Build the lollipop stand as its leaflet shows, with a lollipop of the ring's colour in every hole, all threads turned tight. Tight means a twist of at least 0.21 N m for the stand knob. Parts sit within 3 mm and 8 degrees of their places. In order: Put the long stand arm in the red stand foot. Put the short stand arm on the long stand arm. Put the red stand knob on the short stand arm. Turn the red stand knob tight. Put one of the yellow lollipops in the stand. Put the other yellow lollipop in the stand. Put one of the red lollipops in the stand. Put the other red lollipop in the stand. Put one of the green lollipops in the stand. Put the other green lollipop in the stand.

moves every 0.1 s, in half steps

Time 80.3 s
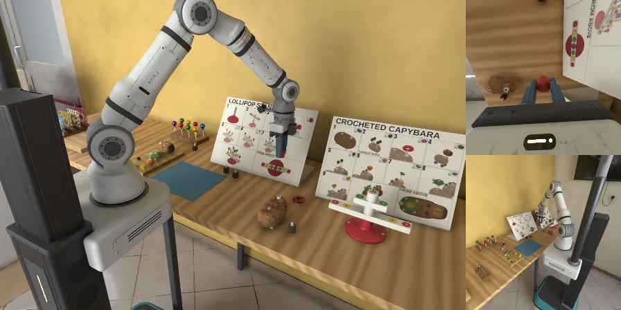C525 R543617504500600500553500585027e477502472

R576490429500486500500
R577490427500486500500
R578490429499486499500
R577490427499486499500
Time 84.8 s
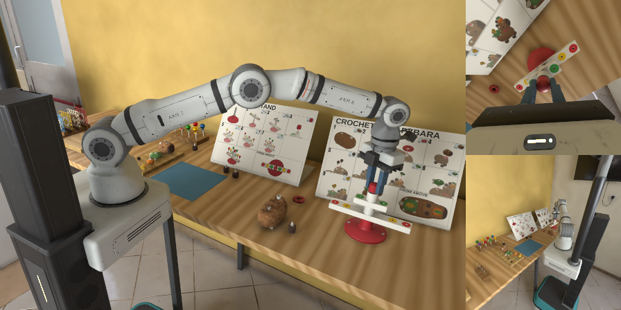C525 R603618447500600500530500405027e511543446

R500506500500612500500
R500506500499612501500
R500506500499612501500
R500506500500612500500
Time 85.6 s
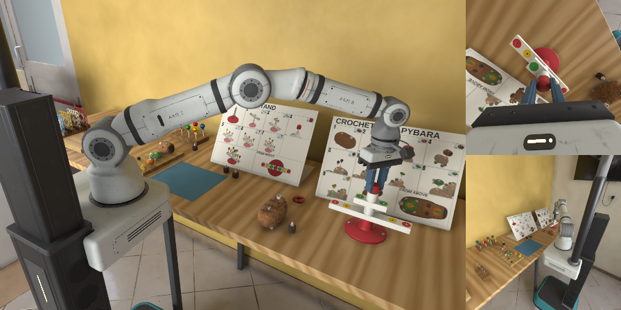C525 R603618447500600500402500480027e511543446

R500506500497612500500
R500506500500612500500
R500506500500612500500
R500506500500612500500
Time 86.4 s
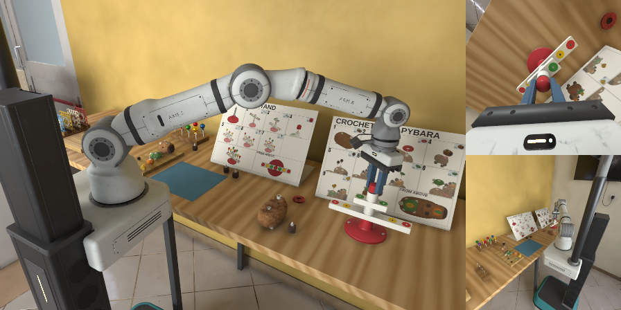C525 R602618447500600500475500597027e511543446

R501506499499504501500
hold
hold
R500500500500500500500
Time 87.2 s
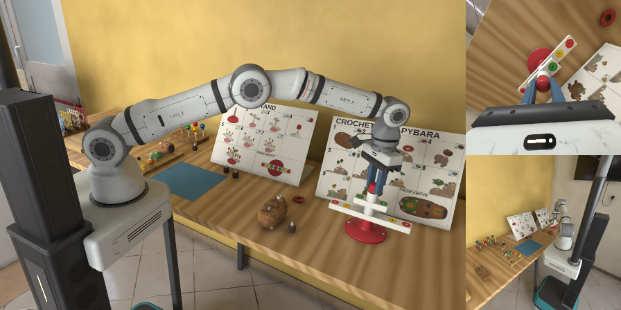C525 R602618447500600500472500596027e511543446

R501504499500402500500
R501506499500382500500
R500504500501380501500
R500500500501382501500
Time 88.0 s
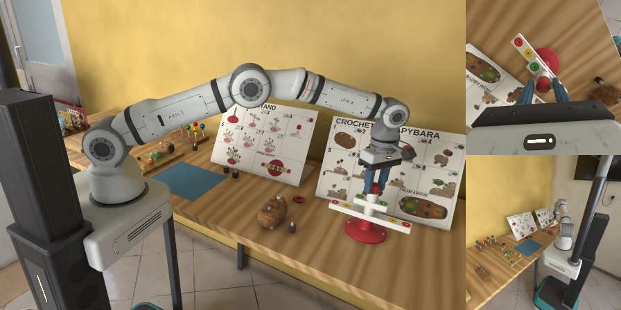C525 R603619447500600500407500463038e511542446

R500500500501382501500
R500500500501382501500
R500500500500382500500
R499500501500380500500
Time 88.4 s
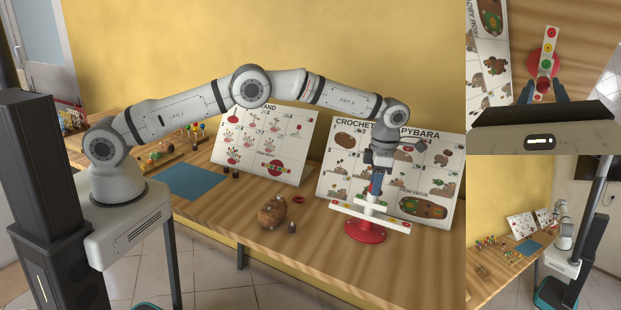C525 R603619447500600500481500402038e511543446

R500498500500380500500
R500498500500382500500
R499500499500382500500
R500500500501382501500
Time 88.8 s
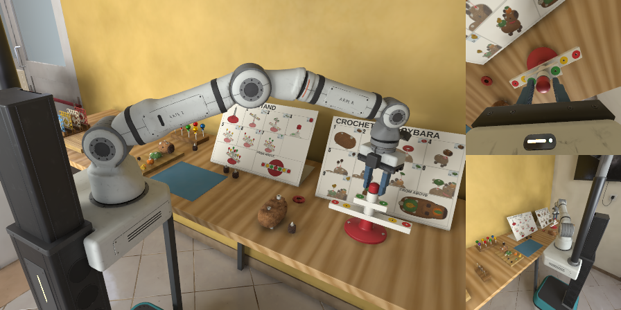C525 R602619447500600500565500424038e511542446

R500498500501382501500
R500500500500380500500
R500500500500380500500
R500500500500382500500
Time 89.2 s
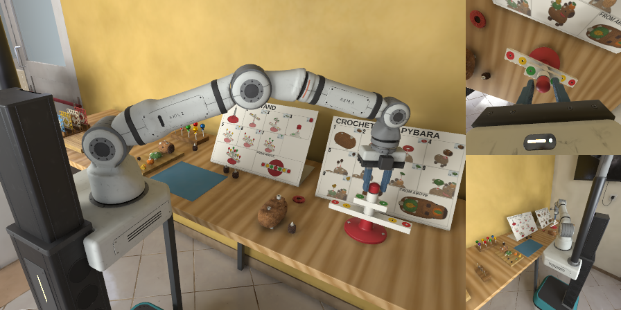C525 R603619447500600500600500492038e511543446

R500500500500382500500
R499498499500382500500
R499498499501382501500
R500500500501380501500
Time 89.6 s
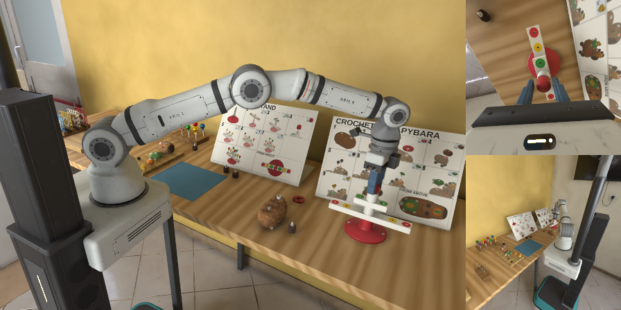C525 R602619447500600500569500573038e511543446

R500502500501388499500
R500500500501432499500
R500498500500476500500
hold
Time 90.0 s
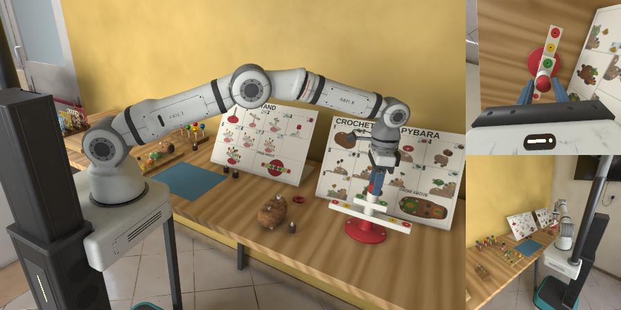C525 R603619447500600500522500598038e511543446

hold
R499500499500550500486
R499500499500600500500
R500500500500618500500
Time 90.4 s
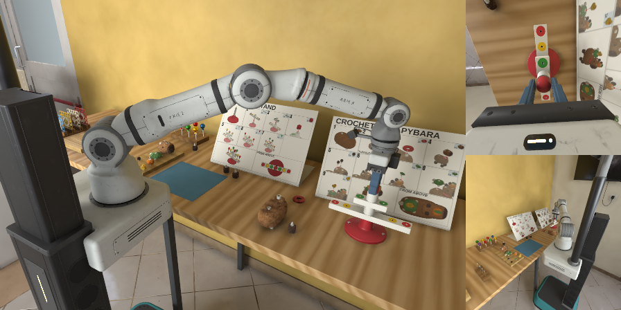C525 R603619447500600500564500577028e511543446

R500500500500618500500
R500500500500620500500
R500500500499620501500
R500500500499618501500
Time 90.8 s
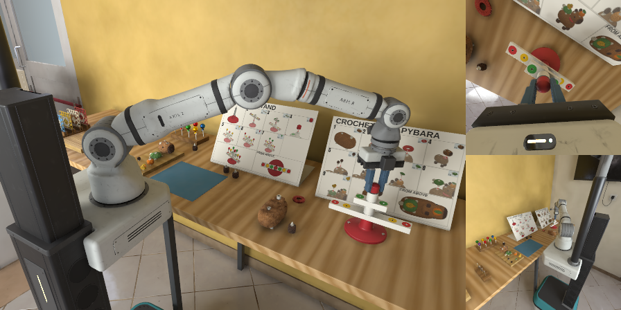C525 R603619447500600500600500509027e511543446

R500500500499618499500
R500500500499620499500
R500500500499620501500
R500500500500618500500
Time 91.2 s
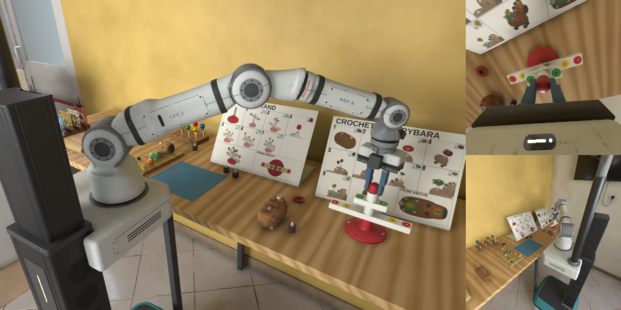C525 R602619447500600500561500420027e511543446

R501500499500618500500
R501500499500620500500
R501500499499620499500
R501500499499618499500
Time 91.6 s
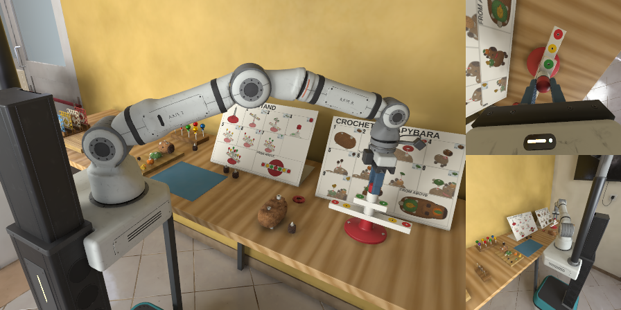C525 R602619447500600500476500403027e511542446

R501500499500618500500
R501500499500620500500
R501500499499620501500
R501500499497618500500
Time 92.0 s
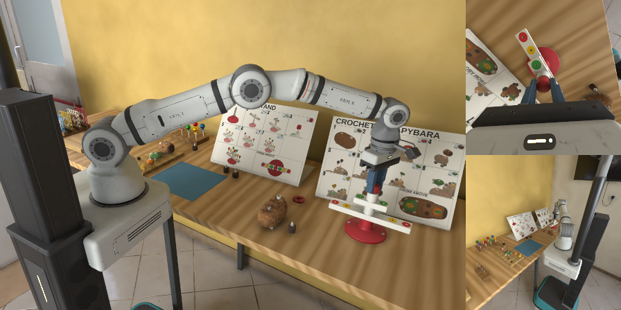C525 R602619447500600500409500459027e511543446

R501500499499618499500
R500500497499620499500
R500500497500620500500
R500500497500618500500
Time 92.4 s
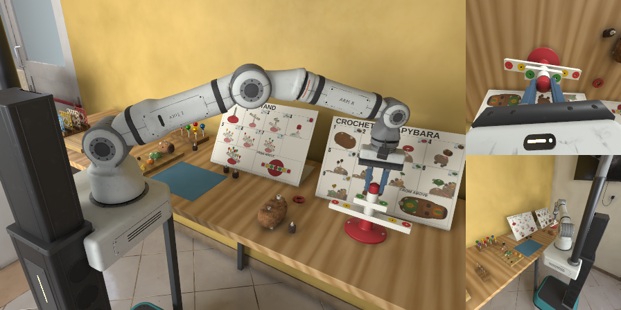C525 R603619447500600500411500545027e511543446

R500500497499618499500
R500500497497620500500
R500500497499612501500
R499500499500570500500
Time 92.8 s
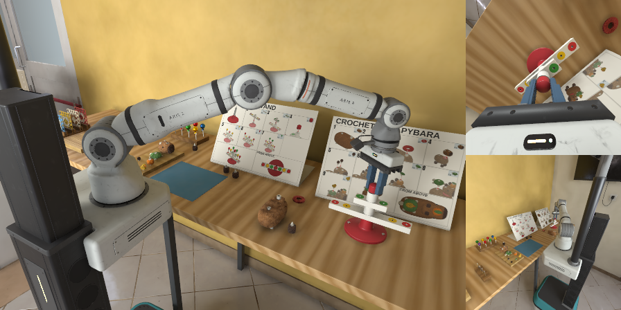C525 R603619447500600500473500596027e511543446

hold
hold
hold
R499500499500454500511
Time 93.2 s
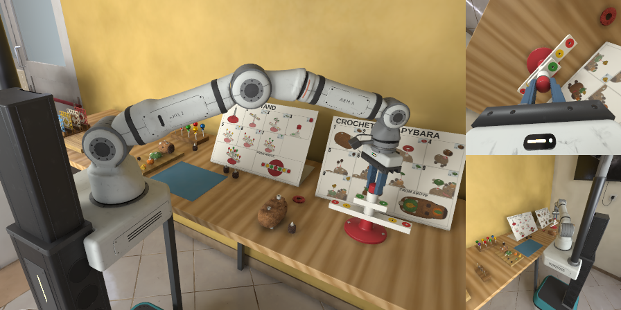C525 R603619447500600500473500596027e511543446

R499500499500408500500
R499500499500390500500
R500500500500388500500
R501498501500388500500
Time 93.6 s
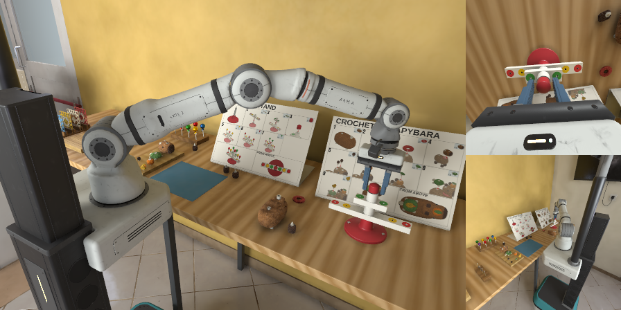C525 R603619447500600500411500546038e511543446

R500500500500388500500
R500500500501390501500
R500498500501390501500
R500500500500390500500
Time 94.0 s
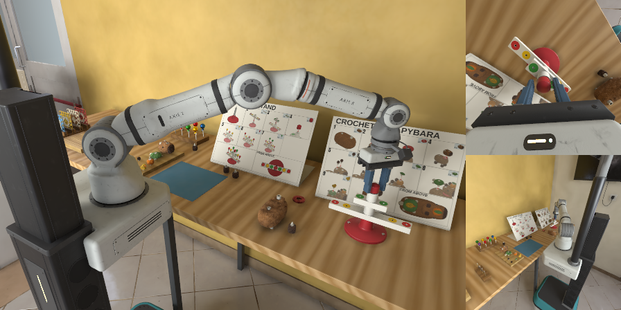C525 R603619447500600500403500475038e511543446

R499500499500390500500
R500500500501390501500
R500500500501390501500
R500500500500390500500
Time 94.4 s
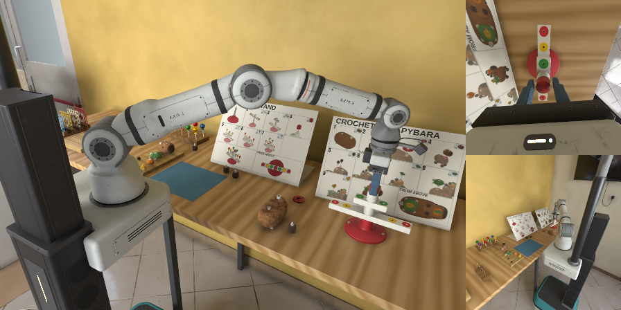C525 R603619447500600500462500407038e511543446

R500498500500390500500
R500498500500390500500
R500500500501388501500
R500500500501388501500
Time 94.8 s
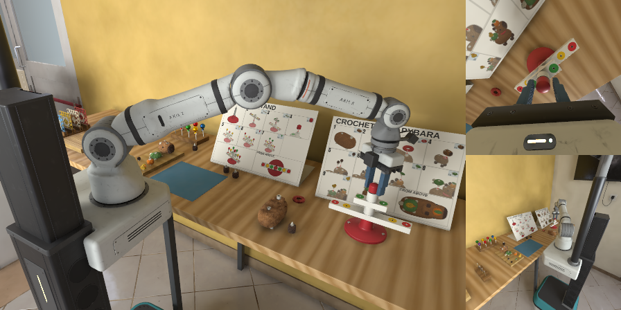C525 R603619447500600500544500410038e511543446

R500500500500390500500
R500500500500390500500
R497500500500390500500
R499500499501390501500
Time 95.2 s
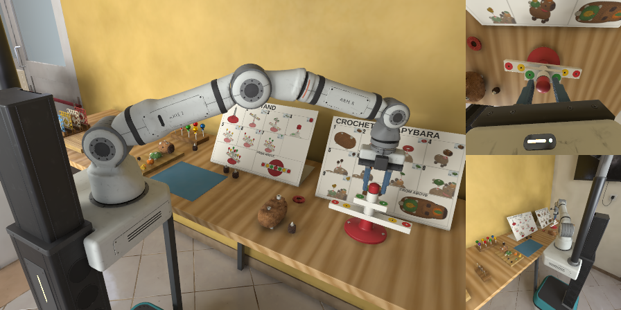C525 R602619447500600500596500472038e511543446

R500500500501390501500
R500500500501390499500
R500500500501390499500
R500498500500390500500
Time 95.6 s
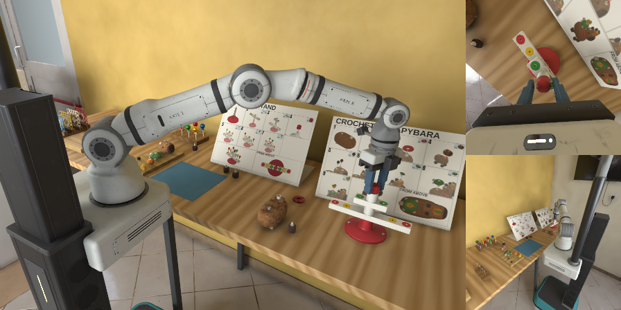C525 R602619447500600500586500552038e511543446

R500500500500390500500
R500500500500390500500
R500498500500398500500
R500500500500436500500
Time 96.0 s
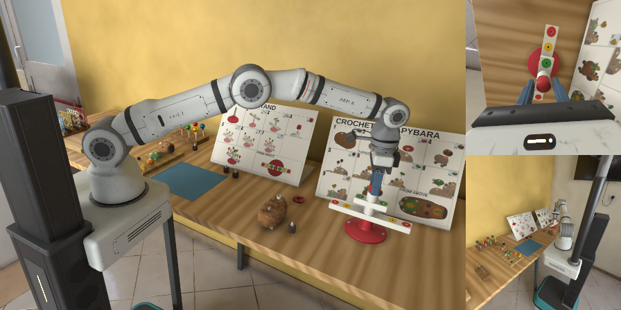C525 R603619447500600500532500595038e511543446

R500500500500476500500
hold
hold
R500500500500548500486
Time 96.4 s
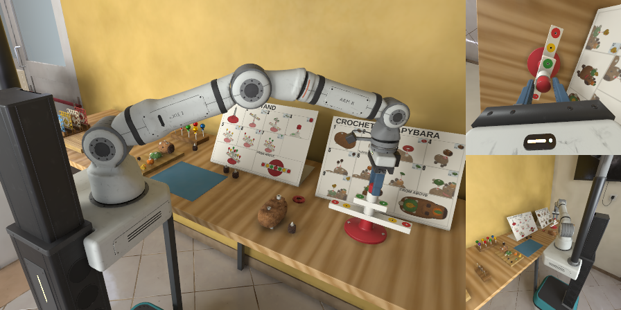C525 R603619447500600500521500598038e511543446

R500500500500594500500
R500500500500610500500
R500500500500610500500
R500500500500610500500
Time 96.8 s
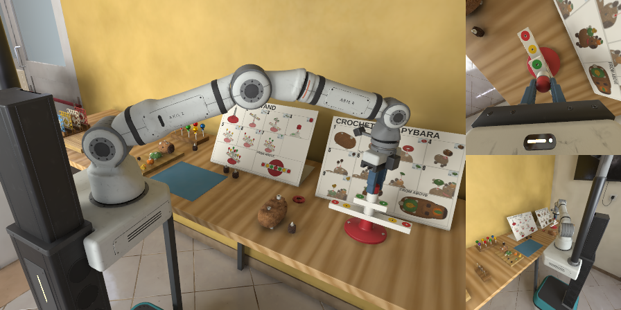C525 R603619447500600500588500547028e511543446

R500500500500610500500
R500500500500610500500
R500500500500610500500
R500500500497610500500
